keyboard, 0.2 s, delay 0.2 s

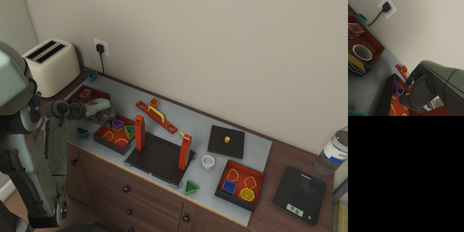R -212 912 819, 44 90 4, 56 -31 77, 9, tips 19 36 149, 21 76 150, 8 52 89, -13 48 79. Base. Camera 1798, 5 72 69, 100 -7 0

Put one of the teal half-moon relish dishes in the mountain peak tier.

> a40 r1 s14 q2
